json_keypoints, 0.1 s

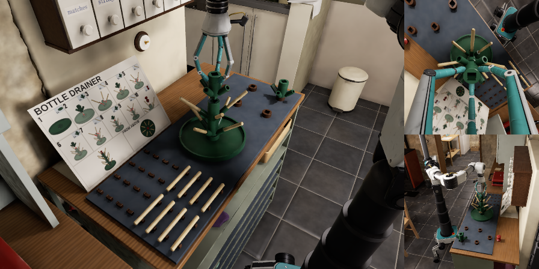R 472 -290 277, 0 0 -100, 7 100 0, 35, tips 0 -23 199, 20 12 199, -21 12 199. Camera 333 480 723, 17 -73 -66, -97 -23 0
{"arm": {"points": [472.0, -290.1, 397.4, 470.0, -316.8, 277.3, 473.9, -262.3, 277.5], "thumb": [0.0, -23.3, 198.6], "index": [20.3, 12.1, 199.2], "middle": [-20.9, 12.3, 199.0]}}

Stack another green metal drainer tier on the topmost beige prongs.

{"arm": {"points": [470.9, -290.0, 391.0, 469.2, -309.2, 270.9, 472.3, -269.7, 271.1], "thumb": [0.0, -3.6, 192.7], "index": [-6.4, -2.9, 188.3], "middle": [4.1, -2.5, 189.0]}}
